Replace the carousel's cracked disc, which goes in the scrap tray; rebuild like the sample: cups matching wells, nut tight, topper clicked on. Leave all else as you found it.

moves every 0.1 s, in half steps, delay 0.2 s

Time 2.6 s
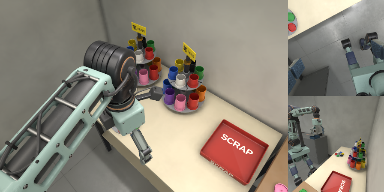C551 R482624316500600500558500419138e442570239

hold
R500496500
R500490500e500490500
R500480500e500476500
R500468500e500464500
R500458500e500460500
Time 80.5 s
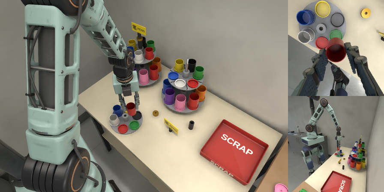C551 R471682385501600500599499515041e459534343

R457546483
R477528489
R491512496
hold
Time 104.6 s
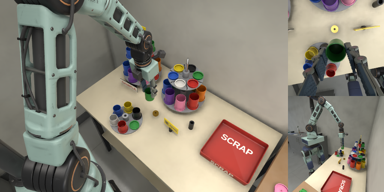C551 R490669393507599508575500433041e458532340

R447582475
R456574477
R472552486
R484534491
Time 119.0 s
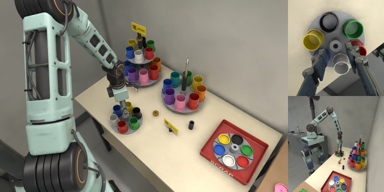C551 R462699395500600500533500405042e442551361

hold
R498510500
R498526500
R498544500
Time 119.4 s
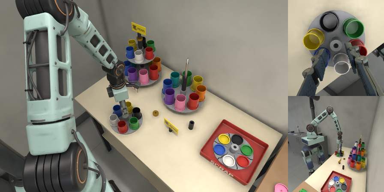C551 R462699395500600500532500405042e443551361

R498556498
R500550498
R500532500500500500476
R500516500
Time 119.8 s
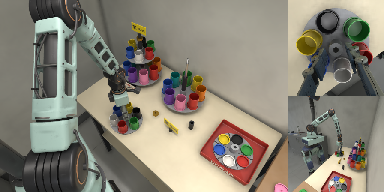C551 R461710395500600500533500405042e446559367

hold
hold
R500492500
R500482500
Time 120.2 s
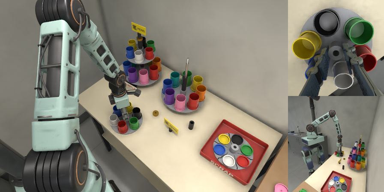C551 R461712395500600500532500405030e446561368

R500466500
R502450502
R510430506500498500500
R516418507500494500500
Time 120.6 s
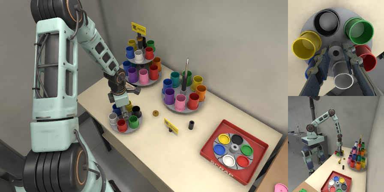C551 R461708395500600500533500405030e445558366

R525412511500490500500
R534414513500486500500
R541412520500484500500
R545416519500482500500e507466466
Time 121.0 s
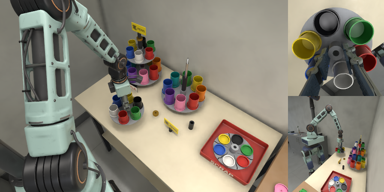C551 R467688397500600500539500408030e444544355

R547418520500482500500e510472469
R549422520500482500500
R554424523500484500500
R557426525500484500500
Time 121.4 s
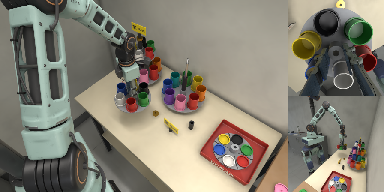C551 R477670401500600500552500414030e447537348

R557428526500482500500
R559430526500482500500
R563432527502484500500
R567434526502484500500
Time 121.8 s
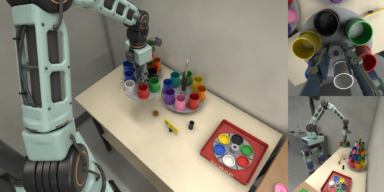C551 R488656406500600499561500421030e451535345

R570436530500482500500
R572440529500482498500
R572448531502482498500
R575448533502482500500
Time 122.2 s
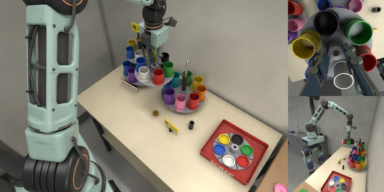C551 R505640413500600499572500431030e460537346

R579456534500482500500
R581466534500484500500
R583478535502486500500
R579490534502488500500
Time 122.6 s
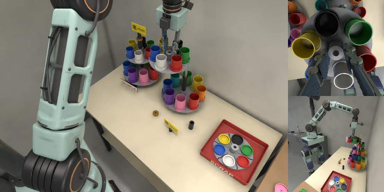C551 R519631419500600499580500440030e467542350

R568504530502492498500
R555514525
R534514517
R518510508502498500500
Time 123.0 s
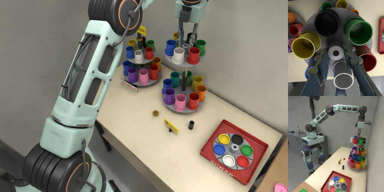C551 R537631426500600499584500446030e483559358

hold
R502500500
hold
hold
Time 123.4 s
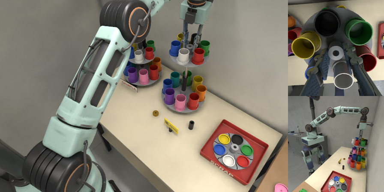C551 R539633427500600500584500447030e485562358

R500508500
R500518500
R500528500
R500532500e492506508
R500536500e492508508
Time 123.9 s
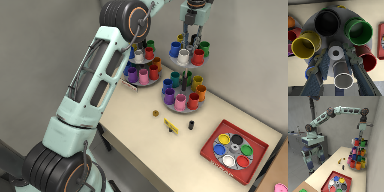C551 R539635428500600500584500446030e485562359

R498536500
R500532498
R500526498
R500520500
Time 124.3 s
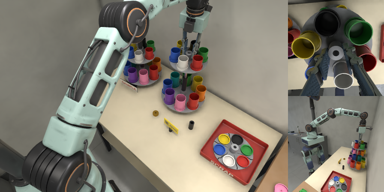C551 R539643428500600500584500446030e484564360

R500516500
hold
R500500500
hold
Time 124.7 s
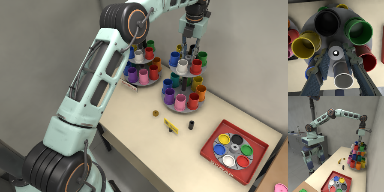C551 R539648428500600500584500446030e484565361

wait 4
R500496498
hold
hold
hold
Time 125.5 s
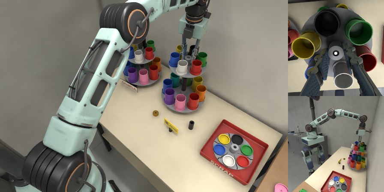C551 R539648427500600500584500446030e484564361

R500510500
R500522500
R500536500
R500546500
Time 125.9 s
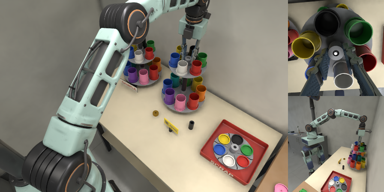C551 R539650427500600500584500446030e484565361

R500554498
R500554500
R500546500
R500538500
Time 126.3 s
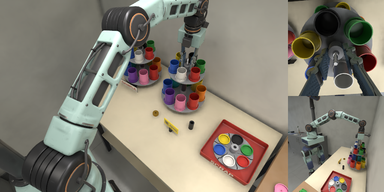C551 R539661427500600500585500447030e485568362

R500528498
R500520500500500500512
R500510500
R500506500
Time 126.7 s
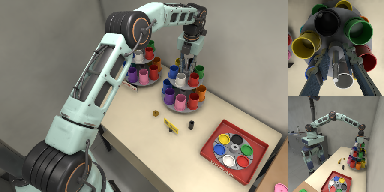C551 R539669428500600500585500447030e486572364

hold
hold
hold
hold
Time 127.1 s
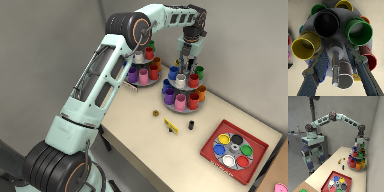C551 R539670428500600500584500447042e486572364

hold
R500486500
R500468500
R500440500
R500418500
R500406500
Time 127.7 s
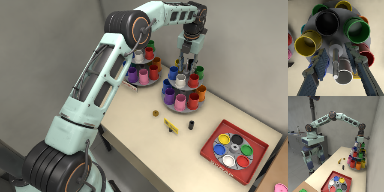C551 R539665427500600500584500446042e485571363

R502406498
R502420489
R504440472500500500503
R506480443500500500503
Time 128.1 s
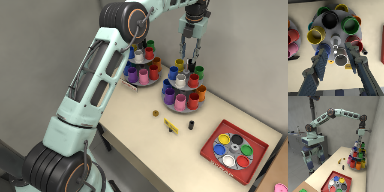C551 R539645427500600500584500446042e484564360

R509518420500498500500e483444467
R509552410500494500500
R509574412498494500500
R508588416498494500500
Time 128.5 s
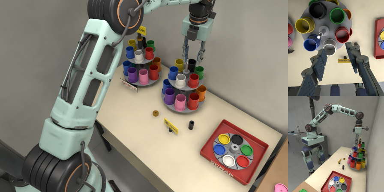C551 R541645411500600501586500448045e481550352

R508596423500492500500
R505600431500492500500
R505602439498494500500
R505608446498494500500
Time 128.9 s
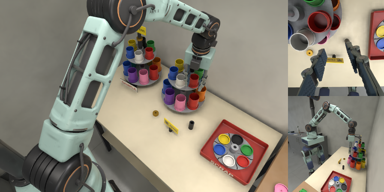C551 R543666394500600500588500453045e485549349

R504610452500494500500e533540511
R504602460500494500500
R503590467
R501568477
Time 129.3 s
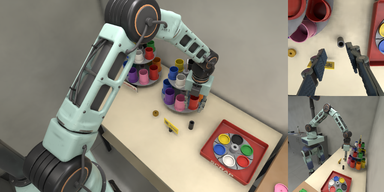C551 R544689384499600500590500457045e492558351

R501542487
R501516496
hold
R500500500
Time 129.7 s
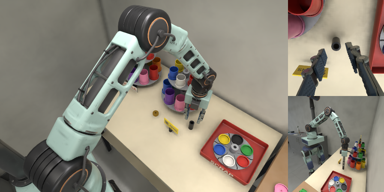C551 R544700381499600500591500457045e496563351

hold
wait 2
R500510500
R500524500
R500542500
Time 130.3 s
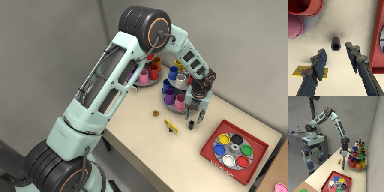C551 R544700381500600500590500457045e496563352

R500552498
R500546500
R500530500500500498465
R500514500
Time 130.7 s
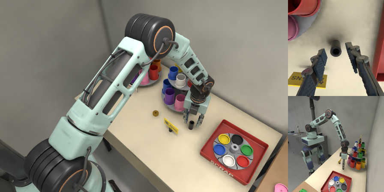C551 R545710381499600500590500457045e500570354

R500506500502500500500
hold
hold
hold
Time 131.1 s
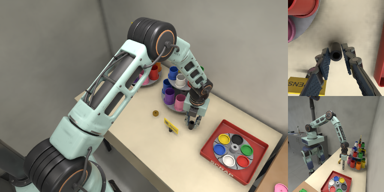C551 R545712381500600500590500457024e500572354

hold
hold
R500486500
R500470500
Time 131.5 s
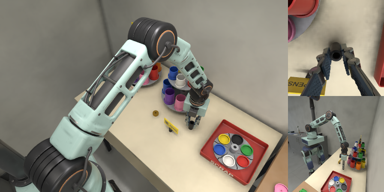C551 R544712381500600500590500457023e500572354

R500442500500498500500
R501418504498494500500
R500400508498488500500
R498390511500484500500e463436479
